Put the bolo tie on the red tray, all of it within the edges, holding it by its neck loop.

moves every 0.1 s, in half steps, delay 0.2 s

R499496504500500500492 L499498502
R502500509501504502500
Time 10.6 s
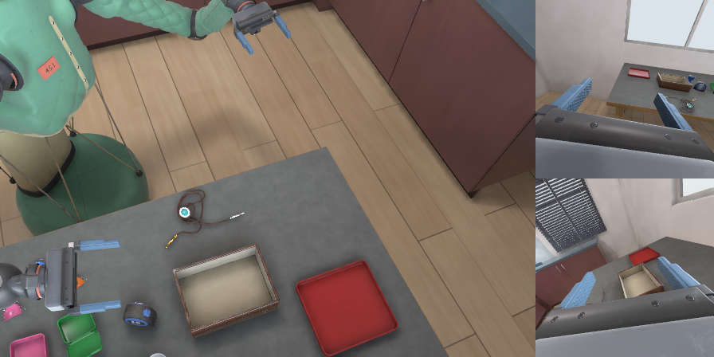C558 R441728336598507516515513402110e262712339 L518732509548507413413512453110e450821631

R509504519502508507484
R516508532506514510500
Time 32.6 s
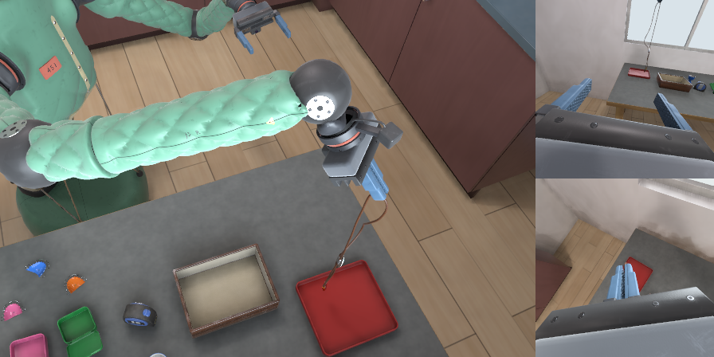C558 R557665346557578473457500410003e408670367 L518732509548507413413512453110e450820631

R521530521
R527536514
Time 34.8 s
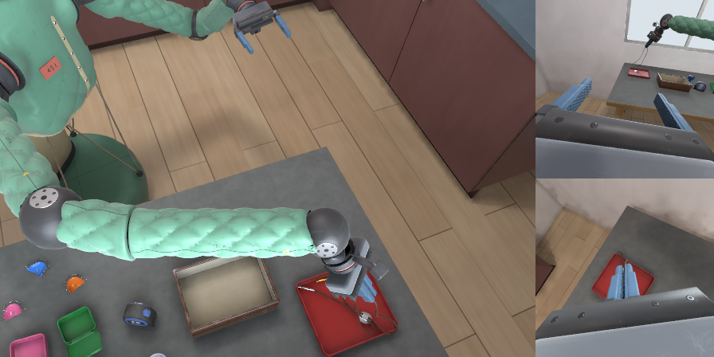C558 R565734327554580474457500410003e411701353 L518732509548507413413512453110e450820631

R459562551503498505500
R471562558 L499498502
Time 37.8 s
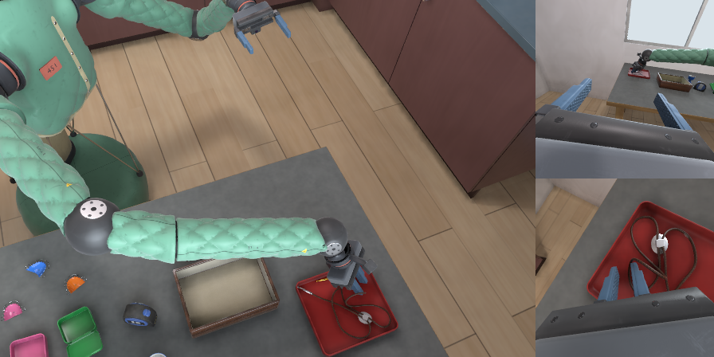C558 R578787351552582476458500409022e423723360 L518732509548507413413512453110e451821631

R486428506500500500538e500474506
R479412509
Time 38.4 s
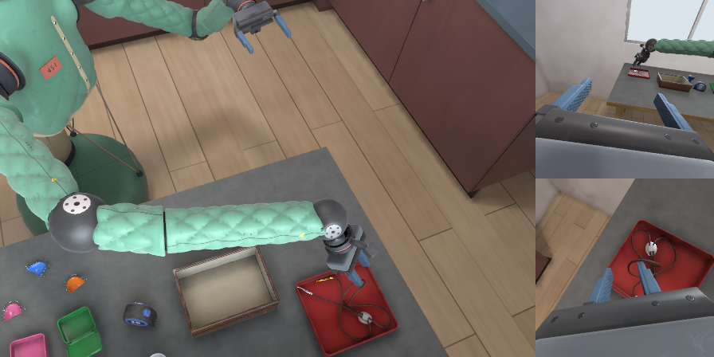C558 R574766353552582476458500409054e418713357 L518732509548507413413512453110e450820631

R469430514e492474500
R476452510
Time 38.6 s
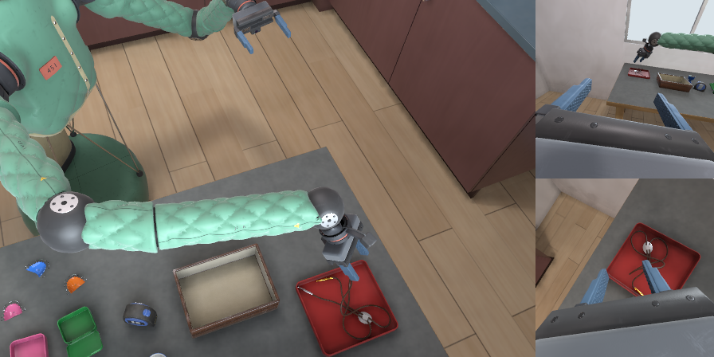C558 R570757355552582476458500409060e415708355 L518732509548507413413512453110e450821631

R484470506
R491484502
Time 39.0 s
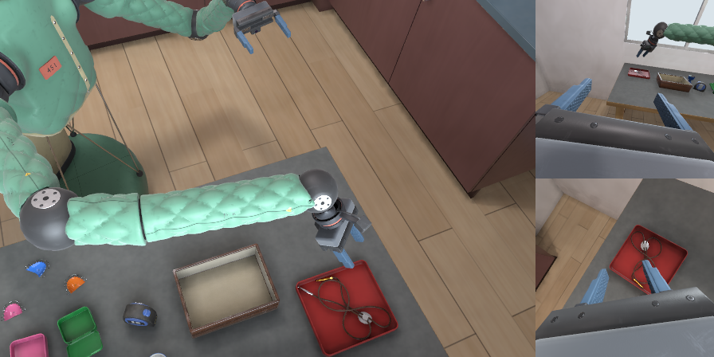C558 R565747357552582476458500409060e410702353 L518732509548507413413512453110e450820631

hold
hold
hold
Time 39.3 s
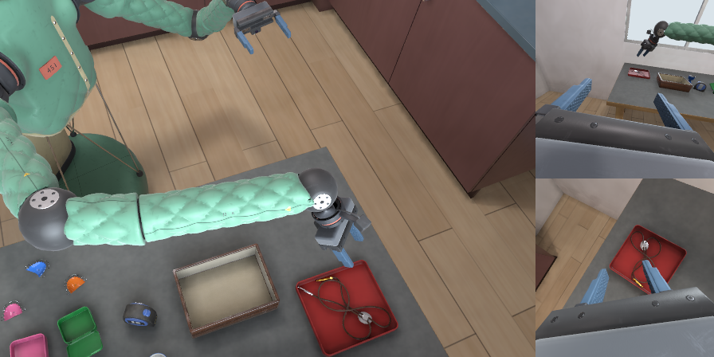C558 R565746357552582476458500409060e410702353 L518732509548507413413512453110e450820631

hold
R499496502
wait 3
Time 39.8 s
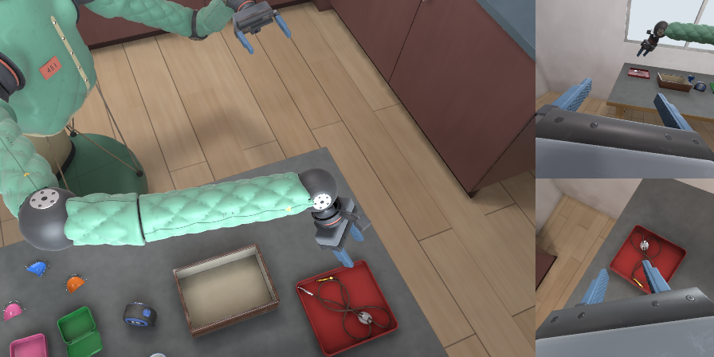C558 R565746357552582476458500409060e410702353 L518732509548507413413512453110e450820631

hold
hold
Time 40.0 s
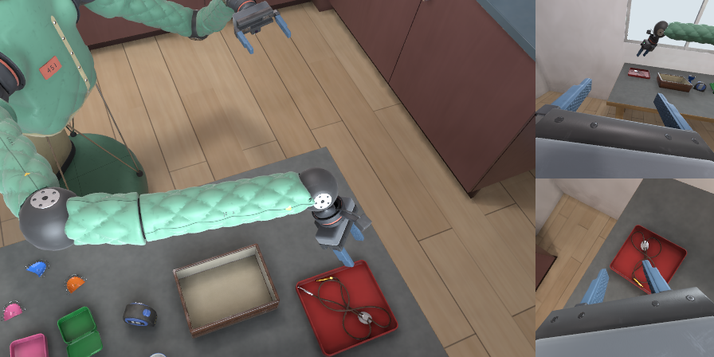C558 R565746358552582476458500409060e410702353 L518732509548507413413512453110e450820631

hold
hold
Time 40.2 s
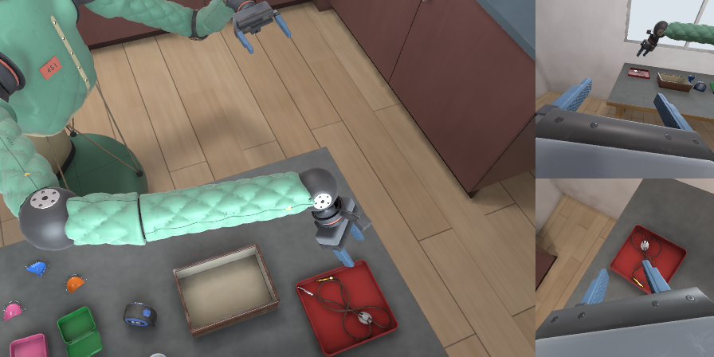C558 R565746358552582476458500409060e410702353 L518732509548507413413512453110e450820631

hold
hold
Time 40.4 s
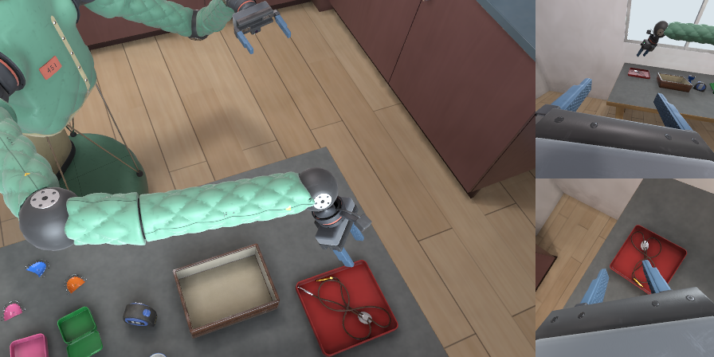C558 R565746358552582476458500409060e410702353 L518732509548507413413512453110e450820631

hold
hold
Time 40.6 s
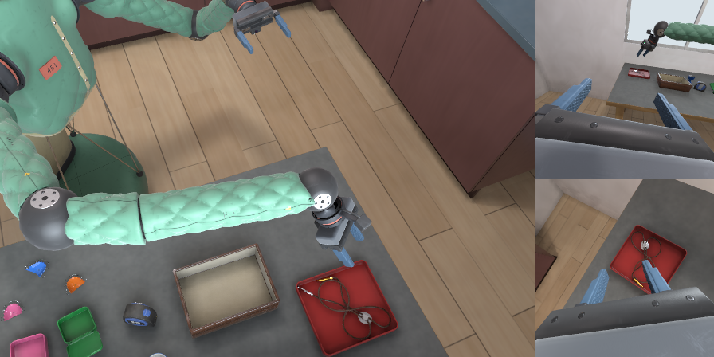C558 R565746358552582476458500409060e410702353 L518732509548507413413512453110e450820631

done
